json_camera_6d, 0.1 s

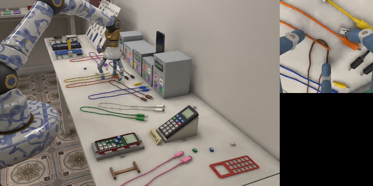R -135 -83 1376, -4 94 34, 92 -10 38, 74, tips 0 -45 147, 39 23 146, -39 22 147. Base. Camera 567, 0 -89 -45
{"arm": {"position": [-0.135, -0.083, 1.376], "rotation": [-0.389, -0.330, 0.860, 0.920, -0.095, 0.380], "gripper": 0.074, "thumb": [0.000, -0.045, 0.147], "index": [0.039, 0.023, 0.146], "middle": [-0.039, 0.022, 0.147]}, "base": [0.000, 0.000, 0.000]}

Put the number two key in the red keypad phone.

{"arm": {"position": [-0.149, -0.080, 1.372], "rotation": [-0.388, -0.330, 0.861, 0.920, -0.093, 0.380], "gripper": 0.074, "thumb": [0.000, -0.045, 0.147], "index": [0.038, 0.022, 0.146], "middle": [-0.038, 0.022, 0.147]}, "base": [0.000, 0.000, 0.000]}
